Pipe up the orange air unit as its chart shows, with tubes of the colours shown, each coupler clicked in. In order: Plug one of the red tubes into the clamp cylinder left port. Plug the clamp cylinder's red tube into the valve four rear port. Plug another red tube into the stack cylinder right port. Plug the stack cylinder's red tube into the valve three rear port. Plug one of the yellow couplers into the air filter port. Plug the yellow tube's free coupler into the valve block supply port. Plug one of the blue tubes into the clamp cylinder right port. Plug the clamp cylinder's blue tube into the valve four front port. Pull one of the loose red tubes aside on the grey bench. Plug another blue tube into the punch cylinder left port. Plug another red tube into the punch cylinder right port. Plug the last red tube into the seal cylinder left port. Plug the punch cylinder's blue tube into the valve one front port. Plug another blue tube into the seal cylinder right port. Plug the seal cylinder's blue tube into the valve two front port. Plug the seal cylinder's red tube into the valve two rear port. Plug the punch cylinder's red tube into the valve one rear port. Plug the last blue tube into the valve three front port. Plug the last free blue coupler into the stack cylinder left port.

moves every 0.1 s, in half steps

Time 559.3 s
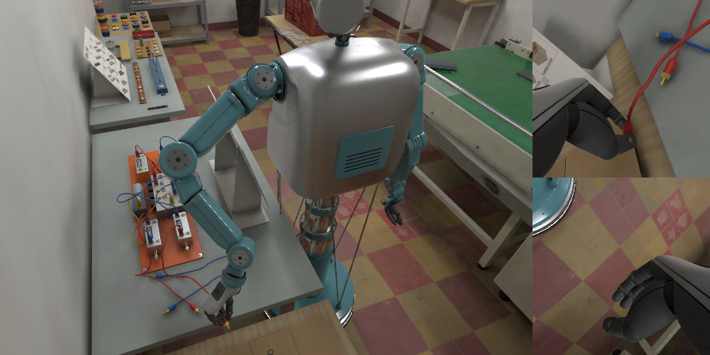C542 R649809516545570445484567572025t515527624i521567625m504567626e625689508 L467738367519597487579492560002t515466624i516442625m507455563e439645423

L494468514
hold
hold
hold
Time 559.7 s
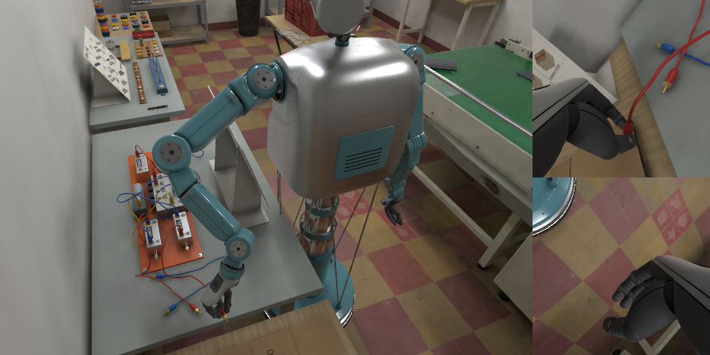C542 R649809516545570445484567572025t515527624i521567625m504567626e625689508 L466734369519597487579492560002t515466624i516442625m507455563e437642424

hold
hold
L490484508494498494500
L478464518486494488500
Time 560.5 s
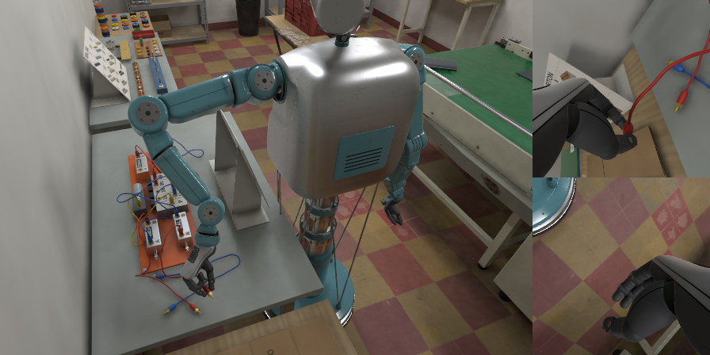C542 R649809516545570444484567572025t515527624i521567625m504567626e625689508 L455716378536590474572491569002t515466624i516442625m507455563e422623439

L428428546492486490500
L422434546496484494500
L418440548504484502500
L416446546510486512500
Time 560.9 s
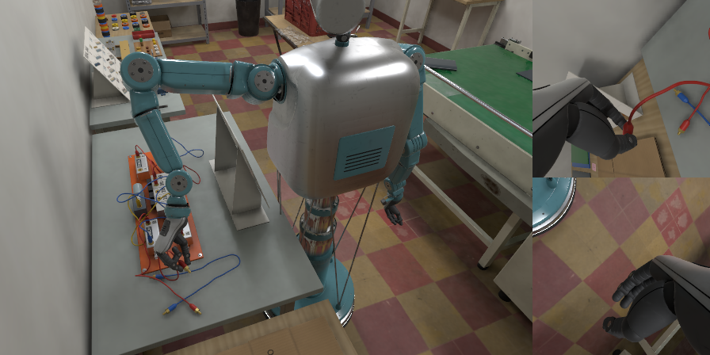C542 R649809516545570444484567572025t515527624i521567625m504567626e625689508 L439702388540589478564490576002t515466624i516442625m507455563e418603454

L422456542516486522500
L432464536518486528500
L444472530520488530500
L450476528520490532500
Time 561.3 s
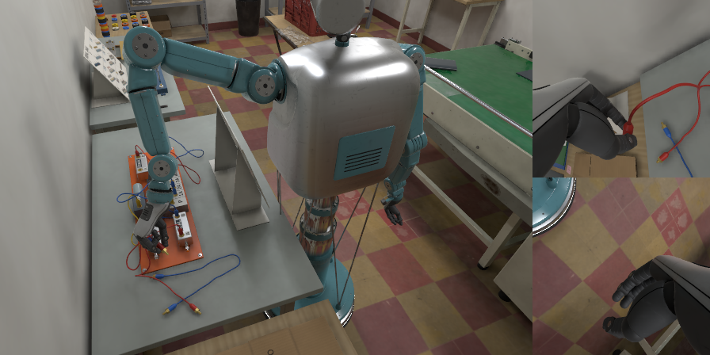C542 R649809516545570445484567572025t515527624i521567625m504567626e625689508 L424695396523597493558492581002t515466624i516442625m507455563e422588457

L452480530520490534500
L452482532520490534500
L452484532520490534500e528466470
L450486534518490534500e524474472
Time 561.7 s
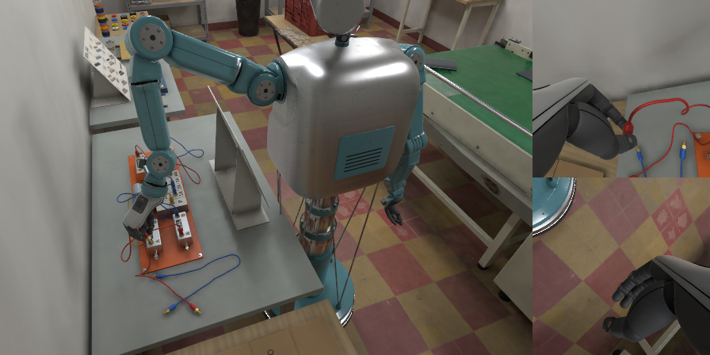C542 R649809516545570445484567572025t515527624i521567625m504567626e625689508 L413692403499600508554494584002t515466624i516442625m507455563e428580451

L448490540518488534500
L448492544518488534500
L452494544516488534500
L454496542514488534500
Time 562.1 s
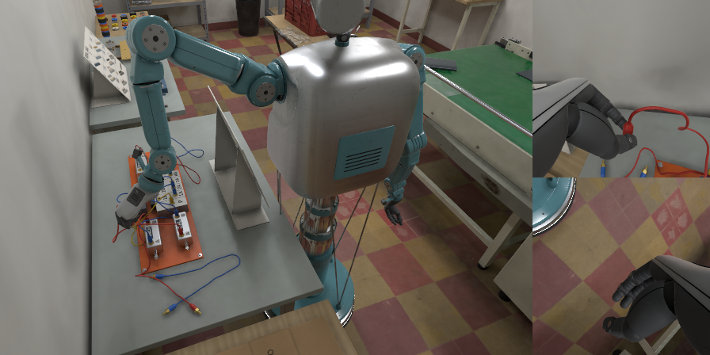C542 R649809516545570445484567572025t515527624i521567625m504567626e625689508 L402690412473595518547496588002t515466624i516442625m507455563e430578448

L458500544514488536500
L460504546514490536500
L462506550514488536500e494526480
L460506554514488536500e490532480
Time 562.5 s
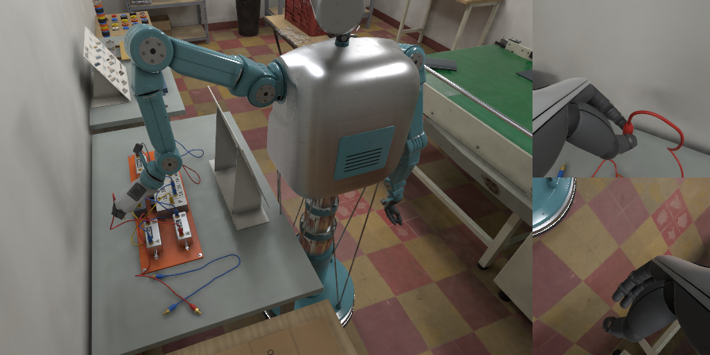C542 R649809516545570445484567572025t515527624i521567625m504567626e625689508 L392690423449582524540499592002t515466624i516442625m507455563e429582445

L458508568512486534500e486540486
L454512580510484530500
L456516594506480520500
L458514602502478510500
